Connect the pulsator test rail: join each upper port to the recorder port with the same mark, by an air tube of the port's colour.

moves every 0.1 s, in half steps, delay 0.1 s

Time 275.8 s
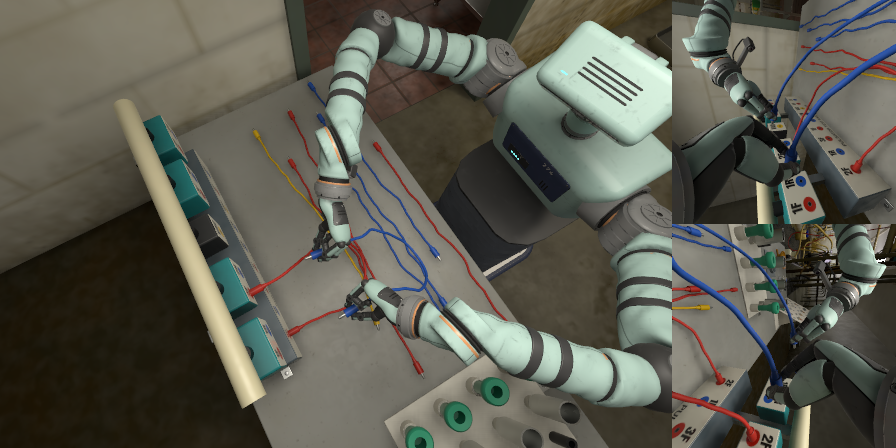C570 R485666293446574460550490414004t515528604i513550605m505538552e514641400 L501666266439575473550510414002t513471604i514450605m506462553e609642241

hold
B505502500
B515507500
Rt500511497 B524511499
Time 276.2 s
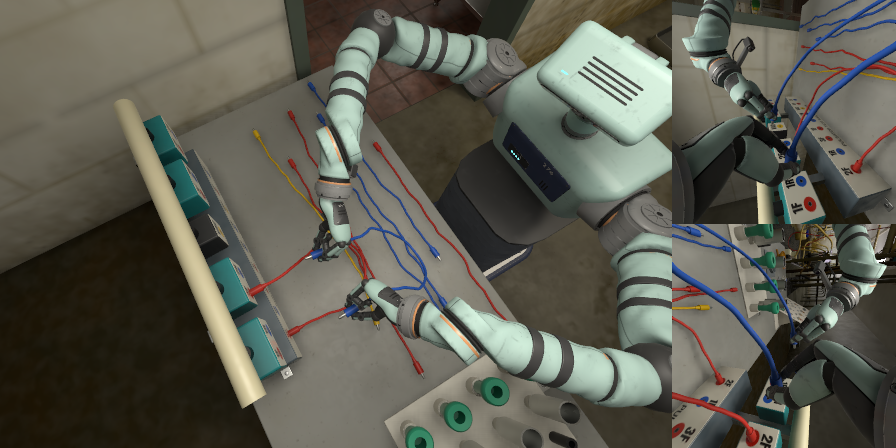C570 R485665293446574460550489414004t515528604i513550605m505538552e513641399 L501665266439575473550510414002t513471604i514450605m506462553e608642240

R497506491503500499500 B524511499
Lt504482493i503518492m500500499 B514507500
Lt503490497i501511496
Lt503491497
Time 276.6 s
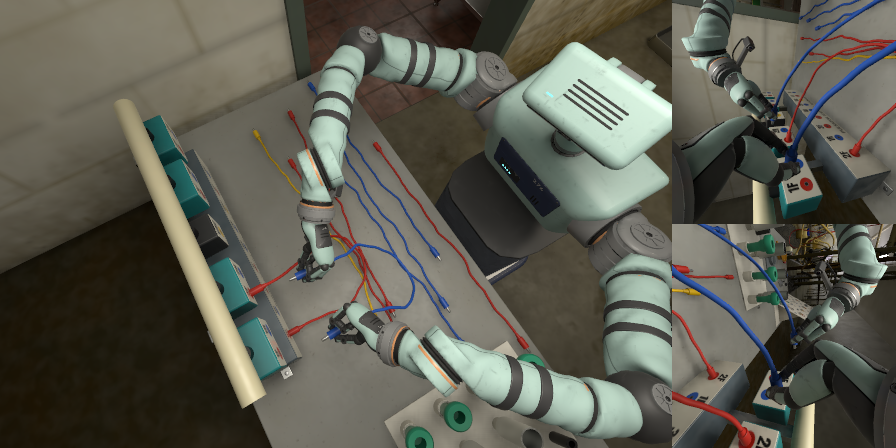C570 R477668282446575461549491414004t515528605i513550605m505538552e507641391 L493668256440576474550510414002t514471604i515450605m506462553e602642233

hold
Lt503489497i500510496
hold
R495504492
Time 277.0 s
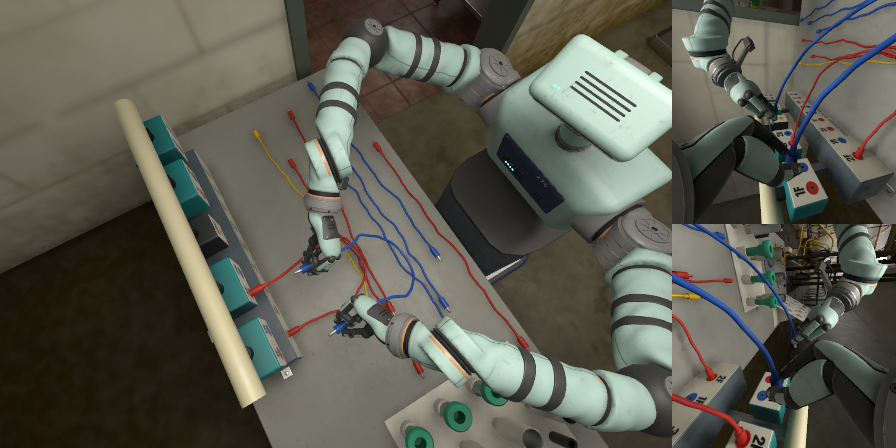C570 R480665286445574460549490414004t515528605i513550605m505538552e508640392 L496665259439574473550510414004t515473604i513450605m506462552e603642233

hold
hold
Lt500489496
Rt500511496
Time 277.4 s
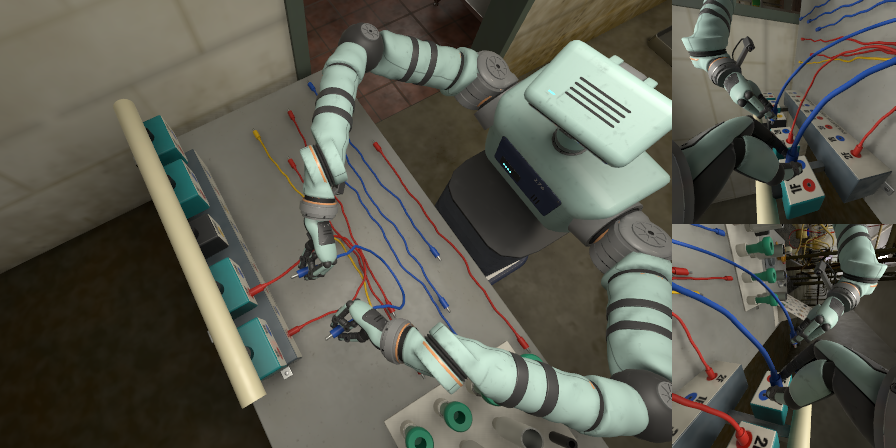C570 R479666284446574461549490414004t515528605i513550605m505538552e508640392 L495666258439575473550510414004t515473605i513450605m506462552e603642233

hold
hold
hold
hold
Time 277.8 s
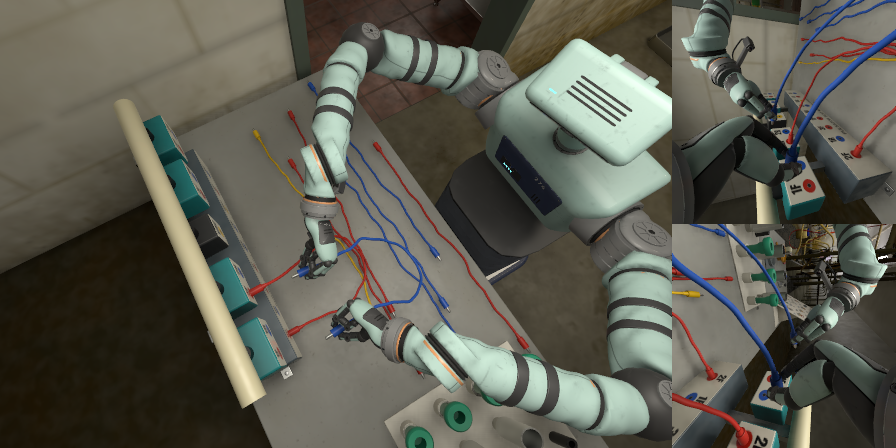C570 R479666284446574461549490414004t514528604i513550605m505538552e508641392 L495666258439575474550510414004t515472604i513450605m506462552e602642233

hold
hold
hold
hold
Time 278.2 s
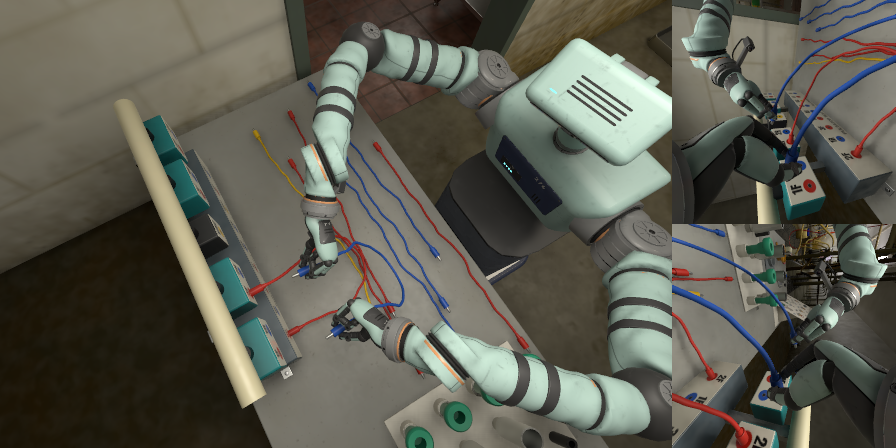C570 R480666284446574461549490414004t514528604i513550605m505538552e508640392 L495666258439575473550510414004t515473604i513450605m506462552e602642233

hold
Lt499489497
hold
hold
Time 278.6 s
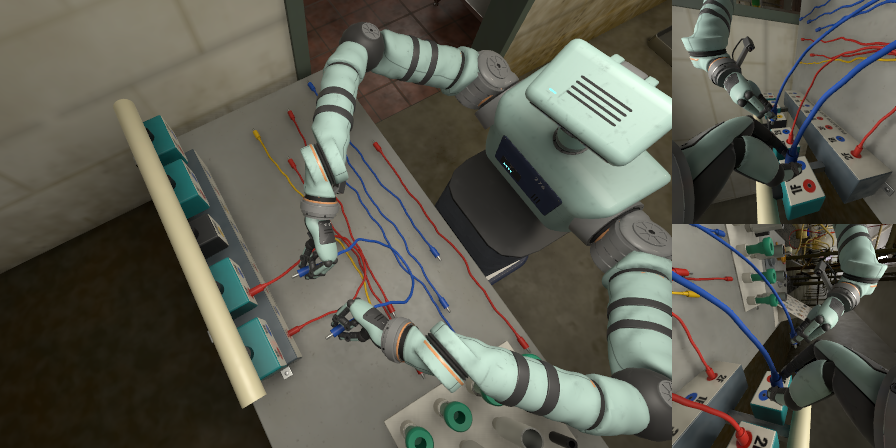C570 R480666284446574461549490414004t514528604i513550605m505538552e508641392 L495666258439575473550510414004t514472604i513450605m506462552e602642233

hold
hold
hold
hold
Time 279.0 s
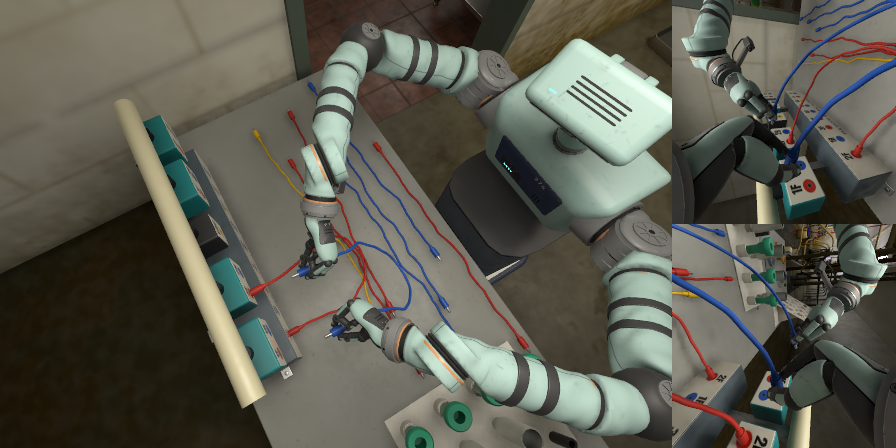C570 R479666284446574461549490414004t514528604i513550605m505538552e508641392 L495666258439575473550510414004t513473604i513450605m506462552e602642233

hold
hold
hold
R502498501t500510497
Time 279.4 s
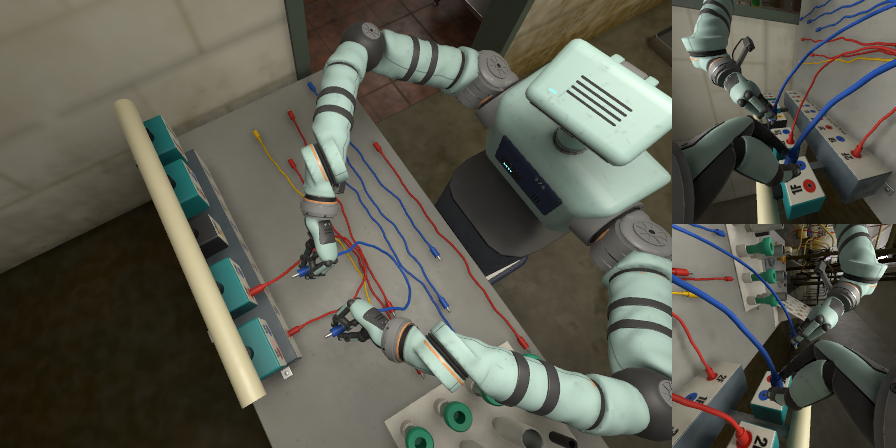C570 R480666284446574461549490414004t514528604i513550605m505538552e508641392 L495666258439575473550510414004t513473604i513450605m506462552e602642233

R500512500 L502498501
R497530498 L499502502t502488496
R491554496 L494506501
R486576493 L493508500
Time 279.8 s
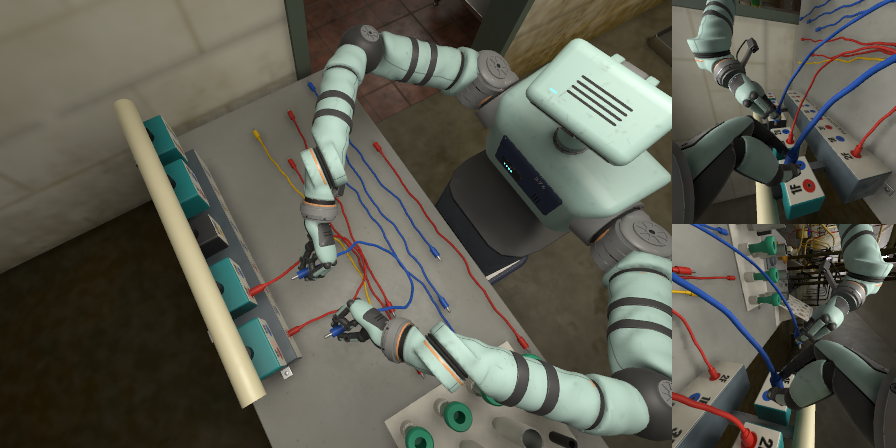C570 R479669284446574461549490414004t513528604i513550605m505538552e507642391 L495666258439575473550510414004t513473604i513450605m506462552e602642233

R484588492 L492508502
R486590493501500498500e488552482 L490510505
R490588493e490550482 L482516517
R492586495e492550483 L470520531
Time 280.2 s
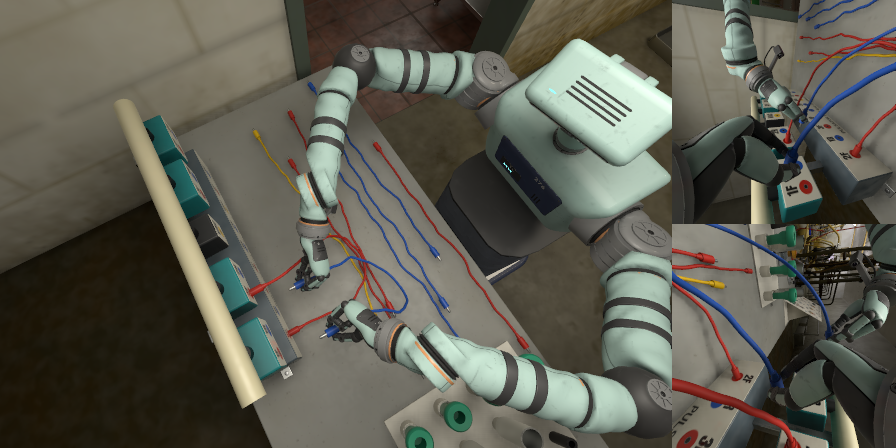C570 R475689282446575461549490414004t513528604i513550605m505538552e504652389 L492669258439575474550510414003t513472604i513450605m506462552e600644233

R493586496e493552481 L459524540
R495582497e495552482 L453528546i502511496
R493568496e498550482 L454526534t503487496i502512496
R492552495e500548481 L457522518t503484495i503514495
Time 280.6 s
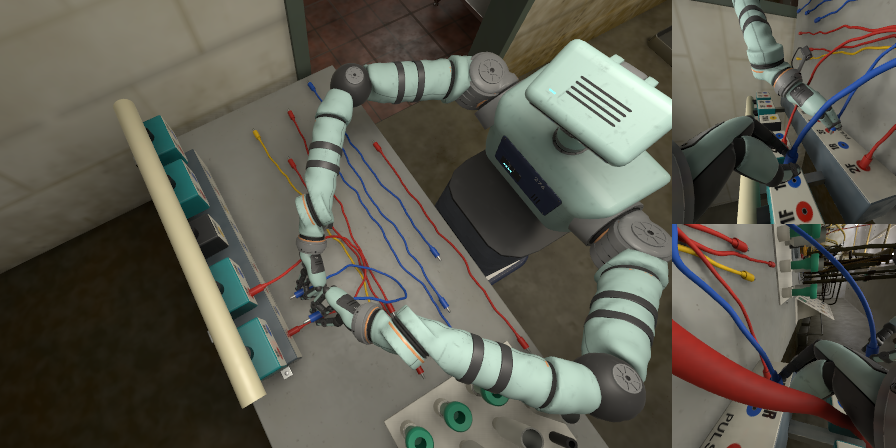C570 R472711280447575461549490414004t513528604i513550605m505538552e503664385 L481676267439575474550510414003t513472604i513450605m506462552e588647240

R489532491e501542479 L461516498t503482493i503517493
R488520490e503538481 L467514485t503480492i503519492
R490512493e502530482 L477510485t503478491i502522490
R496504495e503520488 L485506490t503477490
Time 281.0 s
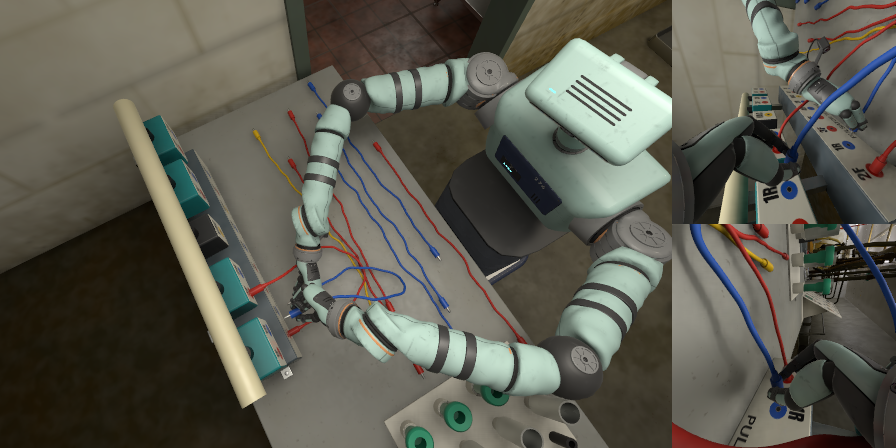C570 R470718278447575461549490414004t513528604i513550605m505538552e503670383 L473680266439575474550510414002t513471604i514450605m506462552e582651244

R500500500e502514489 L495500497i504522490
Re502510494 L502496501
R504496501
hold
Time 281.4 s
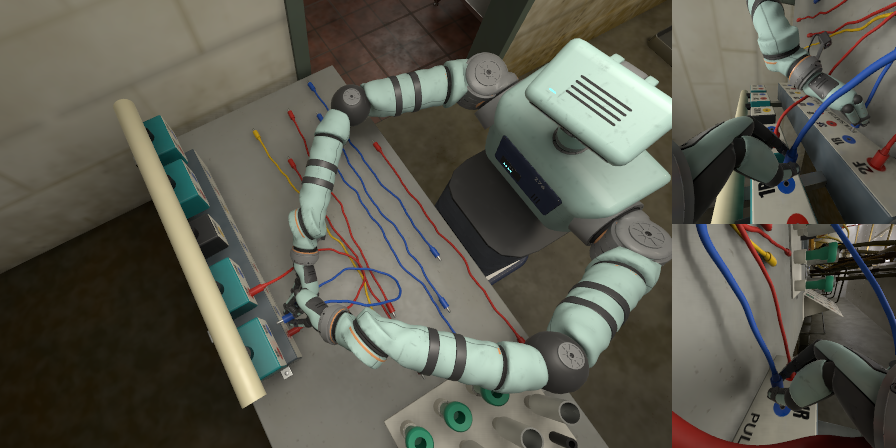C570 R468719278446575461549490414004t513528604i513550605m505538552e503672382 L471681265439575474550510414002t513471604i513450605m506462552e580653246

hold
hold
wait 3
R496496495 L498498496
R489496491 L491500492
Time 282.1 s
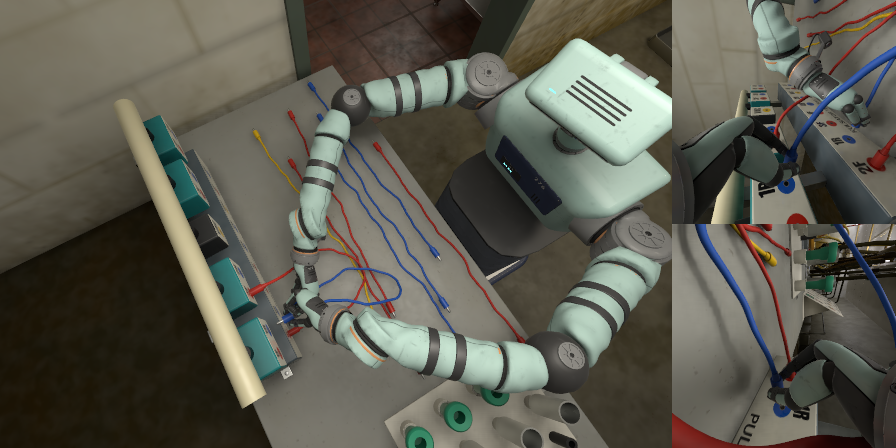C570 R468719277446575461549490414004t513528604i513550605m505538552e503672381 L471681265439575473550510414002t513471604i513450605m506462552e580653246

R487498491 L489502491
R487498491 L490500493
R490496493 L492496495
R492494497 L493494496
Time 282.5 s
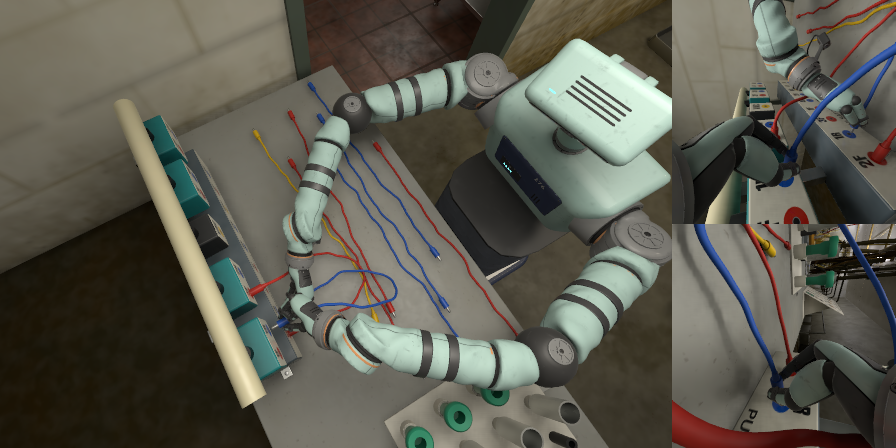C570 R465719275447575461549490414004t513528604i513550605m505538552e504675378 L468682262439575474550510414002t513471604i513450605m506462552e577656248

R497492498 L497492498
R498492499 L500490500
R500492500t501512497i502488496 L501492498
Rt501514495i502486494
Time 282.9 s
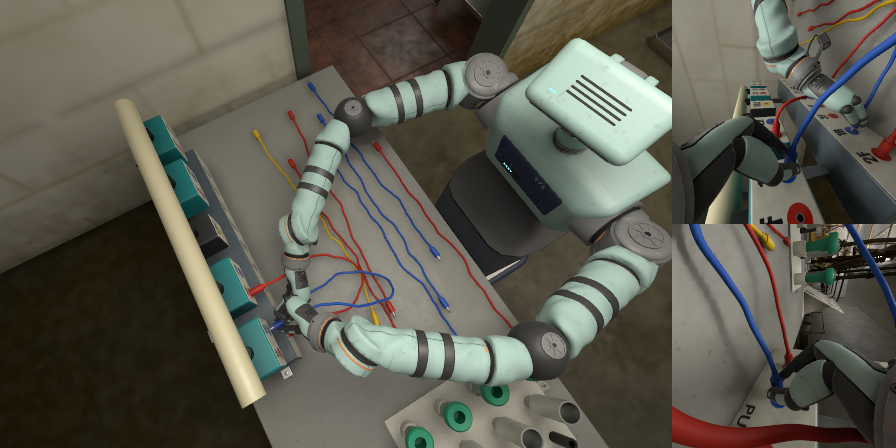C570 R463719274447575461549490414004t513528604i513550605m505538552e504676376 L466681261439575474550510414002t514471604i513450605m506462552e576656250

R500496500t502517494i503484493
Rt502519493i504482492
Rt502522491i504480491
Rt501524490i501478489
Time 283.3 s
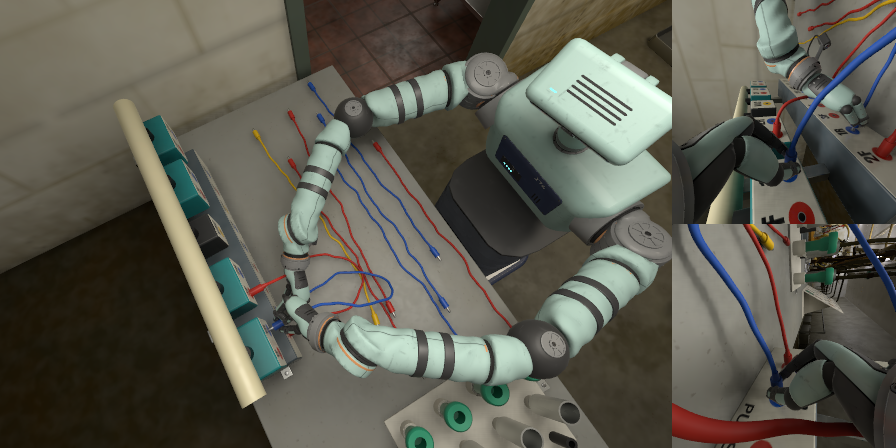C570 R463718274446575461549490414003t514528605i516549605m505538552e504676376 L466681261439575474550510414002t514471604i513450605m506462552e575656250

Rt502524490
Ri501479490
hold
R498496499 L501498498
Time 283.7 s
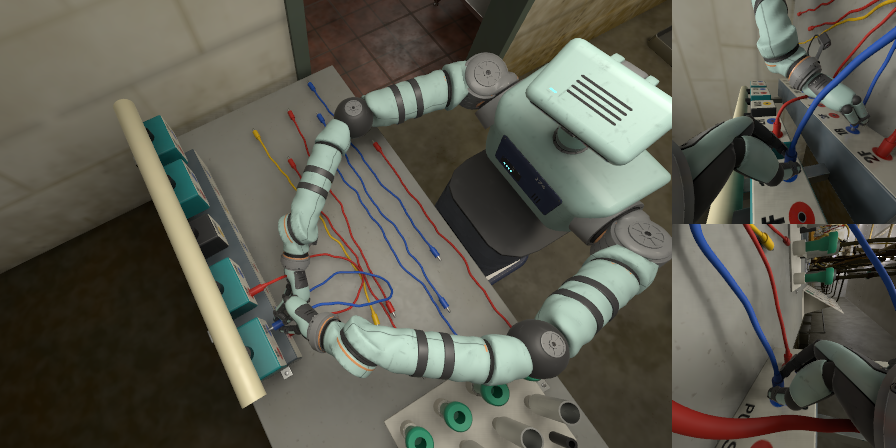C570 R463718274446575461549490414003t513528604i515548605m505538552e504676376 L466681261439575474550510414002t514471604i513450605m506462552e575656250

R494496498 L498498496
R492496497 L493498493
R491496496 L491500492
R491498496 L493502493
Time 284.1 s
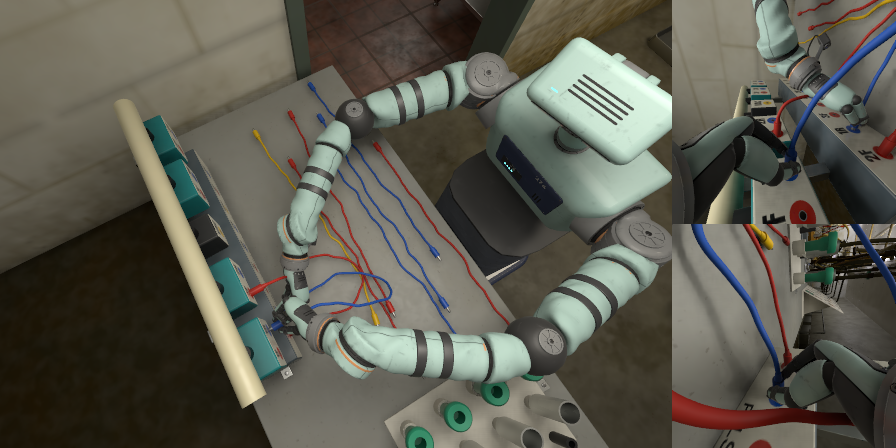C570 R463718274447575461550490414003t514528604i513548605m505538552e505677375 L465681261439575474550510414002t514471604i513450605m506462552e574657252

L496500495
hold
hold
hold
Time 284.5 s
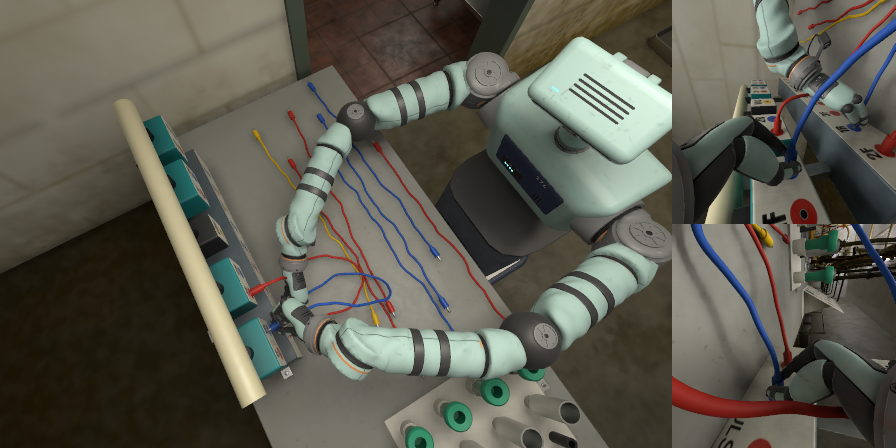C570 R462718274447575461550490414002t515528604i513548605m505538552e505678374 L465681261439575474550510414002t515471604i513450605m506462552e573658254

R498496499t501518493i503484493 L499498497500500500500t499483493i503517493
R502496501t500506498i501495498 L503496499t500494498i501506498
R502496501t500499500i500501500 Lt500501500i500499500
R503496502t500499500 L504498501499500502500t500501500i500499500
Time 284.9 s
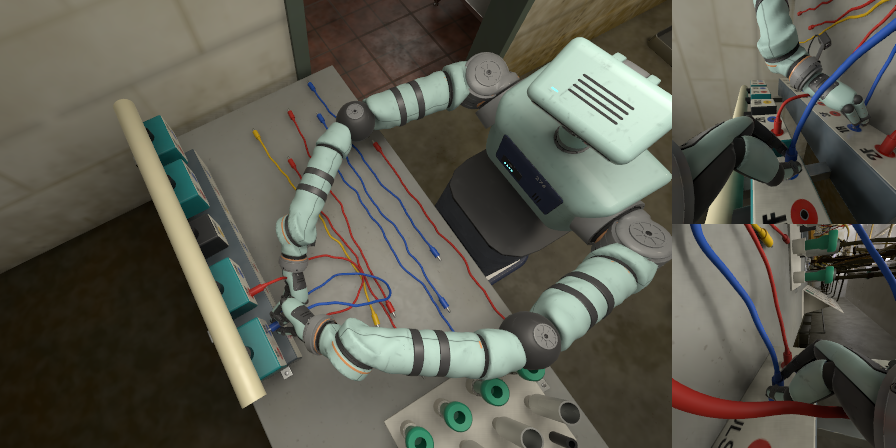C570 R462718274447575461550490414003t515528604i514549605m505538552e505677375 L465681261439575474549510414003t515472604i513450605m506462552e573657253

R512496508498500503500t500498500i500501500 L514496507498500503500t500502500i500498500
R523496513497500505500t500498500i500502500 L525498514497500505500t500502500i500498500
R528496516497500505500t500498500i500503500e493484522 L530496517497500505500t500502500i500498500
R526496515497500505500t497501500i499499501m500498510 L529496514497500505500t497498500i500502500m499501510
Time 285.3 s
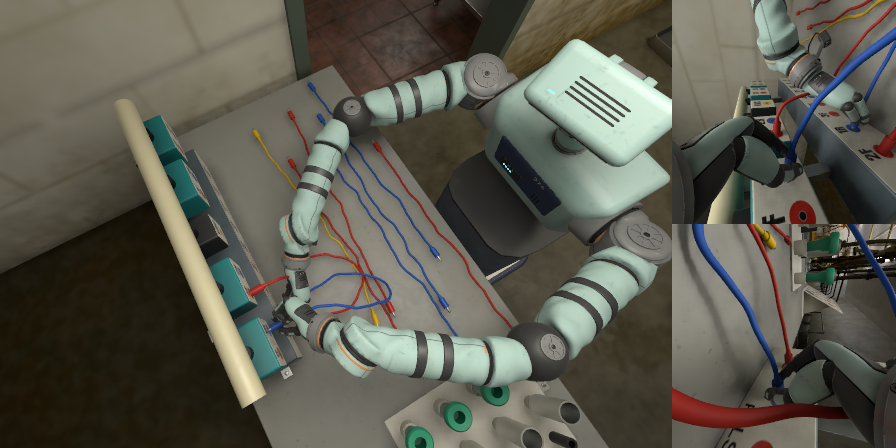C570 R464719275445573460550490414007t515525605i514551605m505538552e504676378 L466681261438573473549510414007t516474604i513447605m506462552e577656249

R520498510498500503500t498506498i500497499 L520498510i500503499e511492490
Rt499515496i502487496m500499507 L508500505t498489497i501511497m500500507
Rt499502500i500498500m500501504 Lt499497500i500503500m500499503
R502498501t500501500i500498500m500501501 Lt501494498i501506498
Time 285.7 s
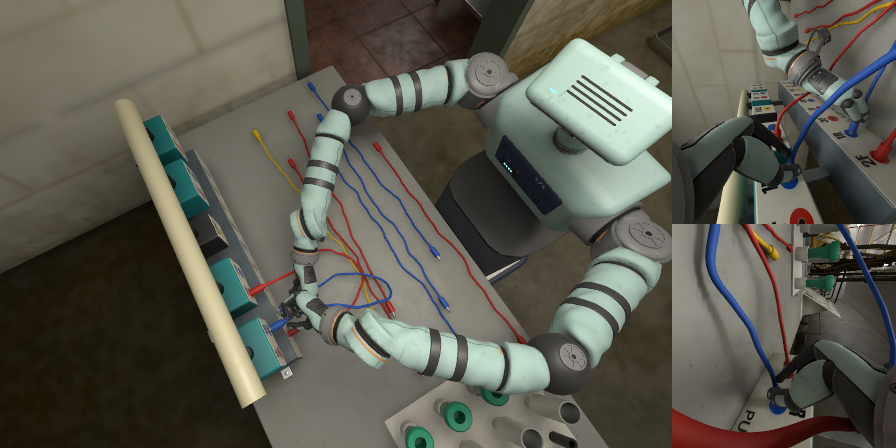C570 R467718277443571459550490414000t513529603i514548604m505536561e503672381 L470681264436571471549510413002t513471604i513450604m505464561e581653245

R500496500t501510496i502490496m500500499 L501496498t501486495i502513495m500500498
R497496498t502520492i504480491m500500497 L498496496t503478490i504520490
R497496498t502521491i504480490 L497496498t502480491
R495496497m500500497 L495498497m500500497
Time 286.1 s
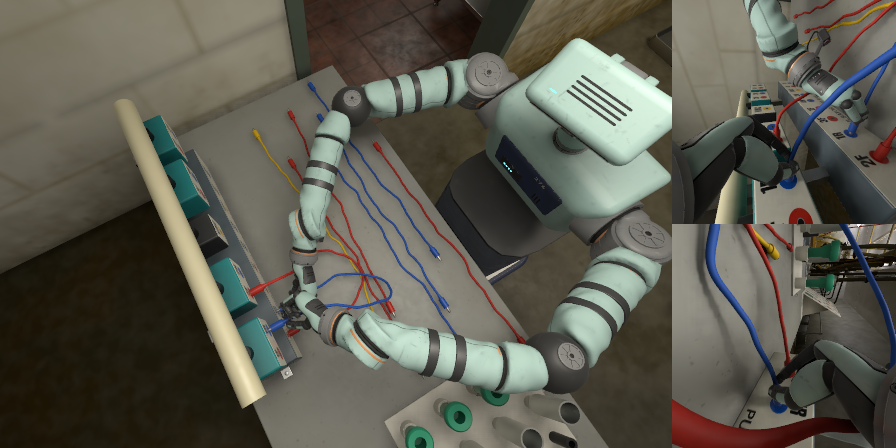C570 R467719276443571459550490414000t514531603i514547604m505537561e503673381 L470681263436572472549509413000t513468603i514453604m505463560e580654246

R489500495m500500497 L491500492
R484502495 L489502488m500500497
R483502493i504480490m500500497 L484504487m500500497
R481502492 L483504486
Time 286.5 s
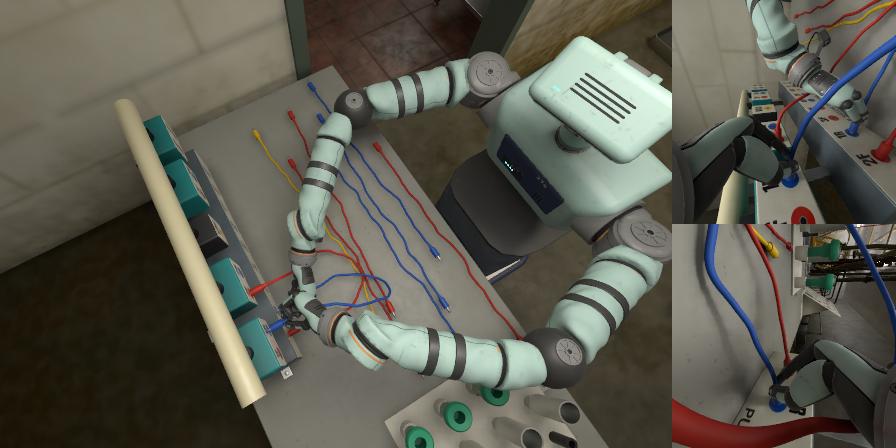C570 R466718276444571459550490414000t513531603i514547604m506537557e504675380 L469681263436572472549509413000t514468603i514453604m505463557e579655247

R479502491m500500498 L482506484
R479506491m500500498 L482508484m500500498
hold
R483504496m500501498
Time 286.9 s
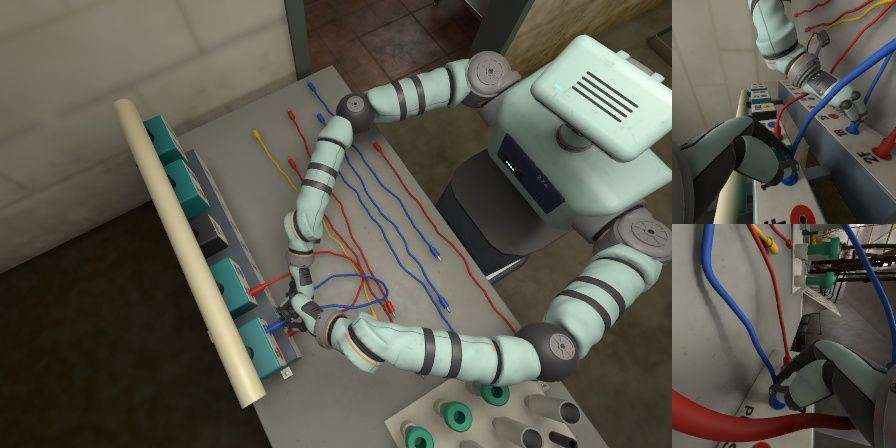C570 R465718276444571458550490414000t514531603i514547604m506537555e504677378 L468681262436572472549509413000t514468603i514454604m505463555e577657249

hold
hold
R480506494 L487502484
R477506495 L486502481
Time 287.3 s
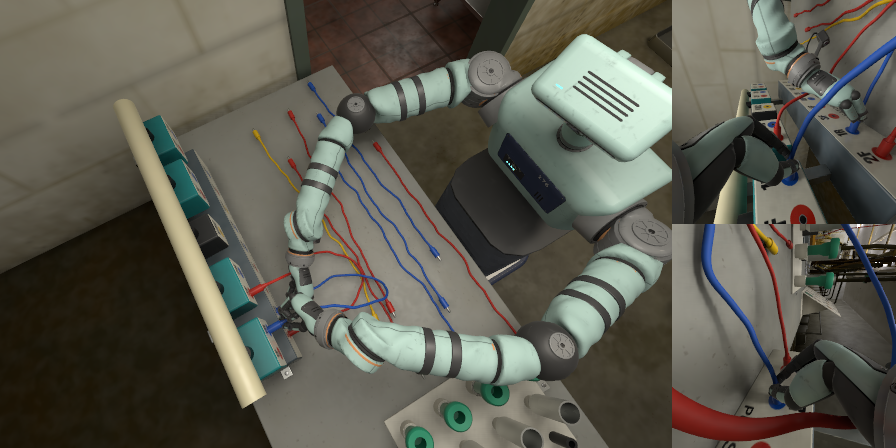C570 R465718276444571458550490414000t514531603i514547604m506538553e504677378 L468681262436572472548509413000t514468603i514454604m505463553e577657249

R480506494 L485504483
R483506493 L485504486i503518492m500499499
R495500497t501514495i502486494m500500502 L494500494t500487495i501512495m500500501
R506496502t500501499i500499499m500499503 L504496501t499499500i499500500m500502503
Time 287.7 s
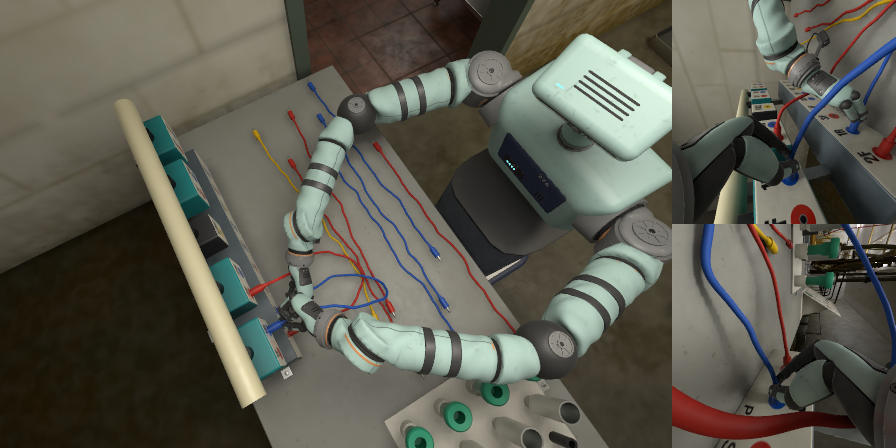C570 R465718275444571458550490414000t514531603i514547604m506538553e504677378 L468681262436572472548509413000t515468603i514454604m505463553e576657249

R508496503t499492501i499508501m500499508 L508494503t499508501i499491501m500502507
R508494503t499491501i499510501 L508494503t499509501i499490501m500500508
R509492504t499491501i498510501 L507492504t498510501i499490501
R510486507t500495501i499505501m500500503 L512486508t499505501i499496501
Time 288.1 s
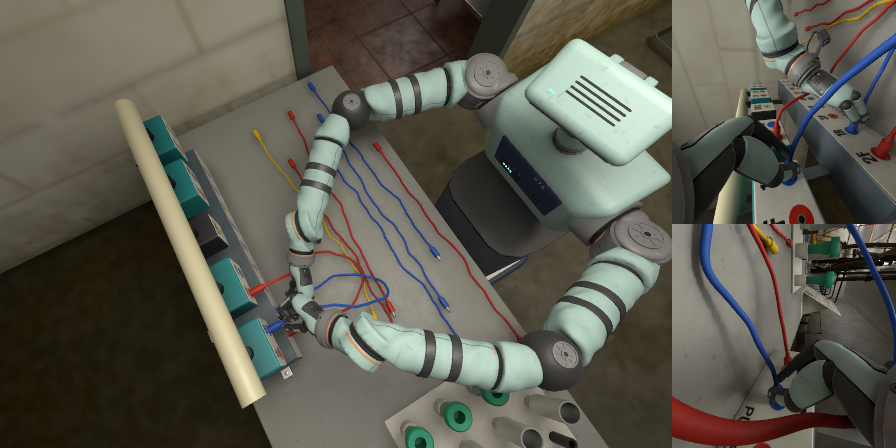C570 R465719275444572459550490414006t513526604i513552605m506537559e503674380 L468681262436572472549509413005t513473604i513447604m505465559e579655246

R512472508t500499500i500501500 L513472509i500499501
R511462505 L511462505i500501500
R509462504t500501500 L508460503t500499500
R506466502e501482498 L506466502
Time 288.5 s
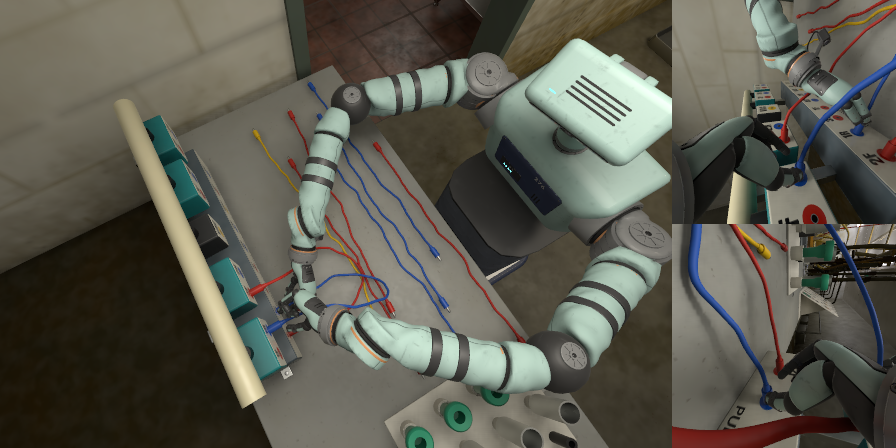C570 R467713277443571459550490414012t513522604i513557605m506536562e503669382 L470675264436572472549509413013t512478605i513443605m505463562e580651246

R504478501 L503480502
R504490501
L503496502
hold
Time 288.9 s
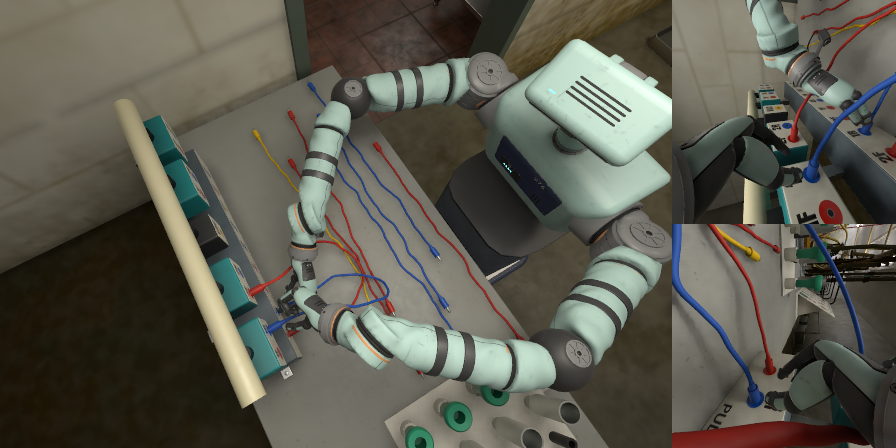C570 R467709277443571459550490414012t513522604i513557605m506537562e503666382 L470672264436572472549509413012t512478605i513444605m505463562e580650247

R505494503 L507496500
R508486505 L520494499
R514476507 L537490495e526486479
R521460511 L560482489
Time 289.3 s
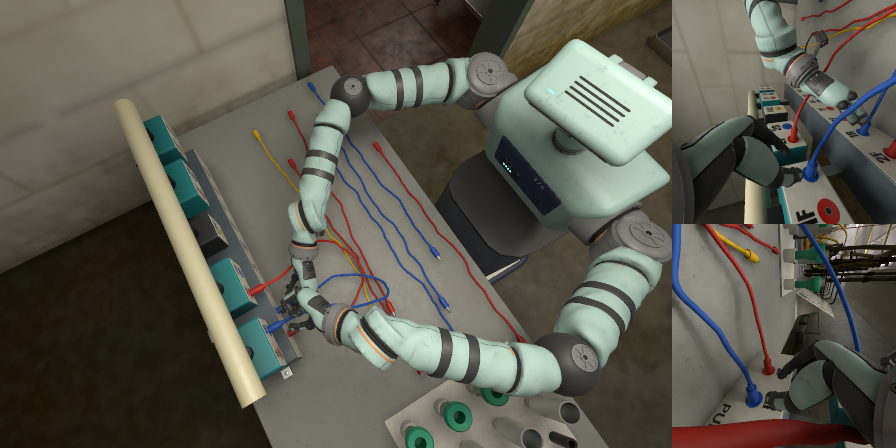C570 R468708277443571459550490414012t513522604i513557605m506537562e503666383 L473672263436572472549509413012t512478605i513444605m505463562e582650245

R526444515 L580476483
R530434517 L585476484
R530428517 L578480487
R525418516e509454515 L554486490
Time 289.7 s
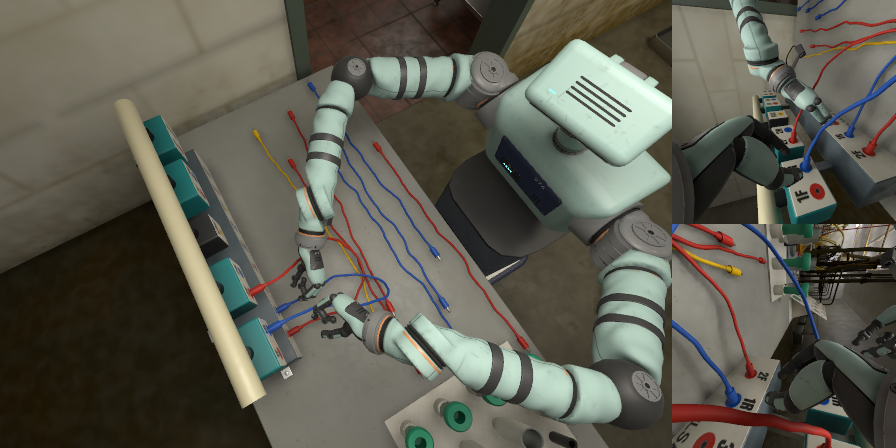C570 R474694281443571459550490414012t513522604i513557605m506537562e504654389 L491667259436571471549510414012t512478605i513444605m505463562e600643234

R523406515e511452512 L529492495
R522402514e512456510
R521406511 L503496502500500500500
R518422509
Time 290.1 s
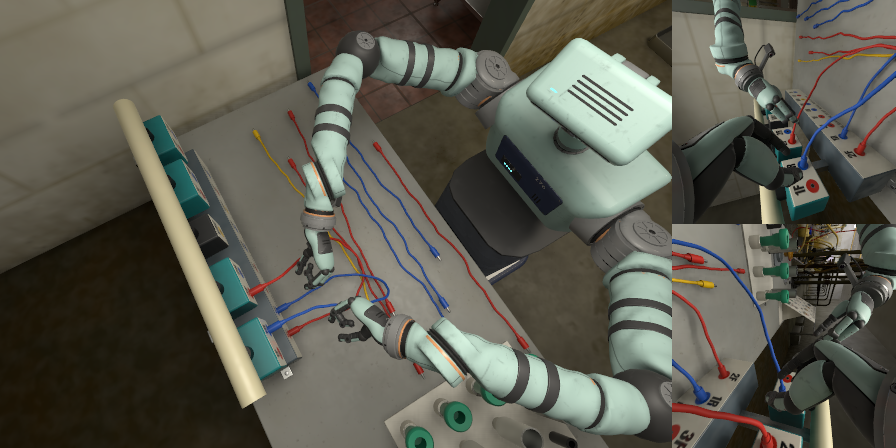C570 R478676283443571459550490414012t513522604i513557605m506537562e506645392 L494666259436571472549510413012t512478605i513444605m505463562e603642232

R514444507
R507470504
hold
hold
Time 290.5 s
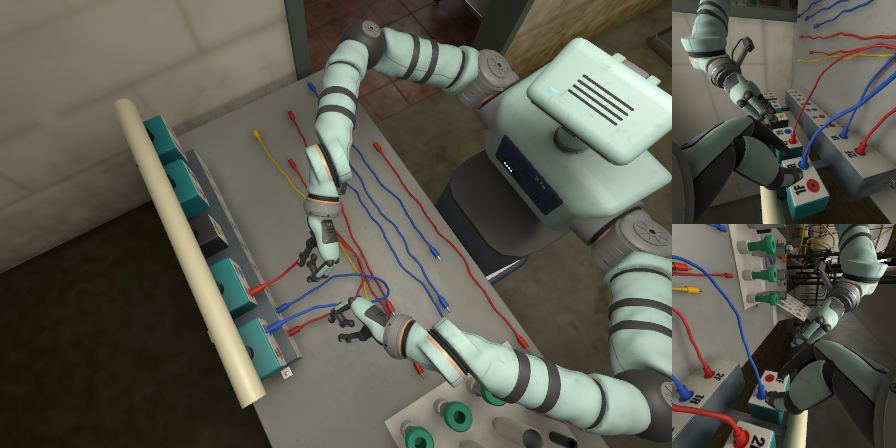C570 R480666284443571459550490414012t513522604i513557605m506537562e508640393 L494666259436571472549510414012t512478605i513444605m505463562e603642232

hold
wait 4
R501496503
hold
hold
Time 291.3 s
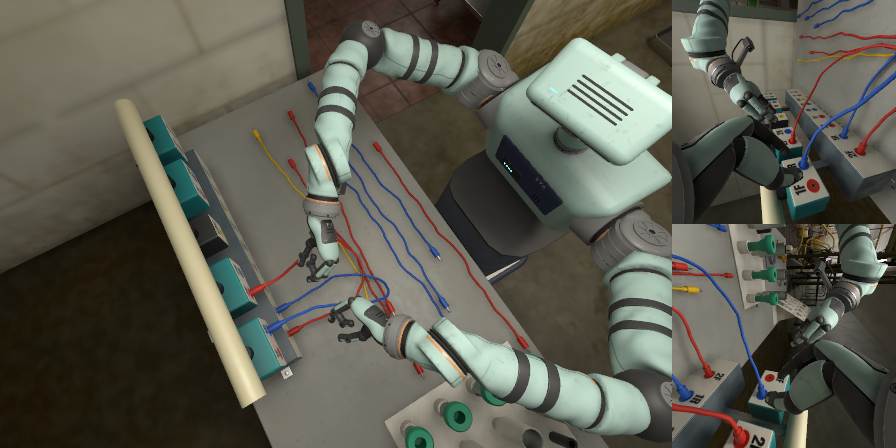C570 R480666284443571459550490414012t513522604i513557605m506537562e508640393 L494666259436571472549510413012t512478605i513444605m505463562e603642232

hold
B496502500
B487506500
B477511501
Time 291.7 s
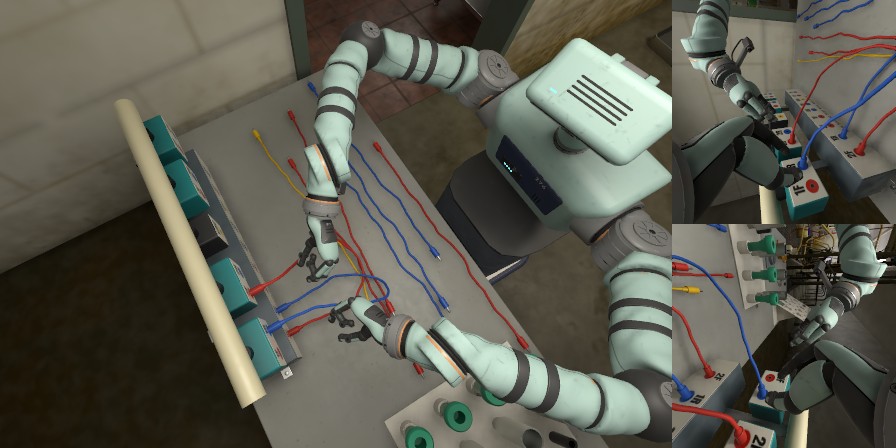C570 R481667285444572459550490414012t513522604i513557605m506537562e510640393 L496667259436572472549509413012t512478605i513444605m505463562e606642232

B474512501
B482508500
hold
hold
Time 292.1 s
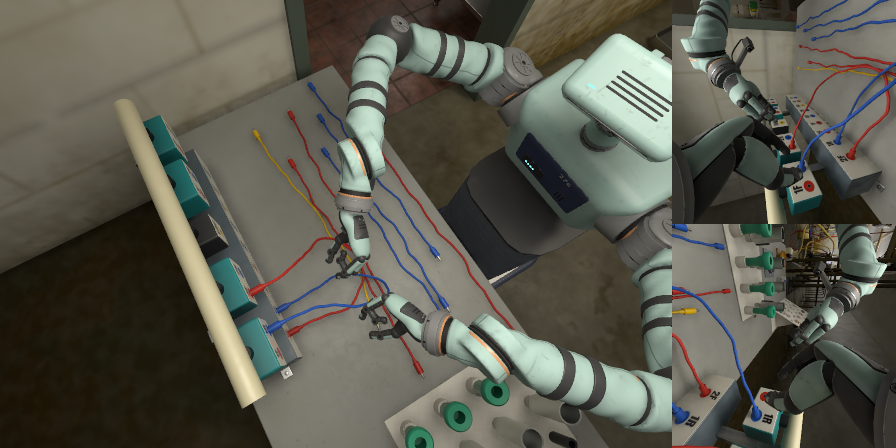C570 R494664286442571459550490414012t513522604i513557605m506537562e519640394 L509664260435570471549510414012t512478605i513444605m505463562e615642233

hold
hold
hold
hold
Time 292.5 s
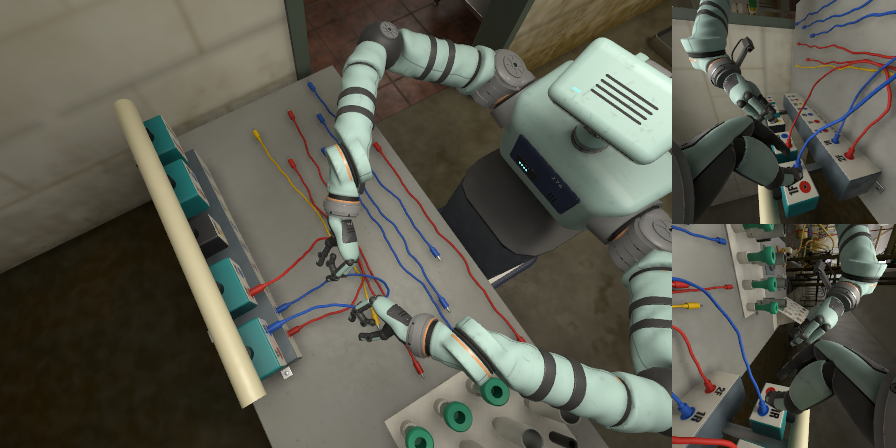C570 R489667285444572459550490414012t513522604i513557605m506537562e518641394 L504667259436572472549510414012t512478605i513444605m505463562e614642233

hold
hold
hold
hold
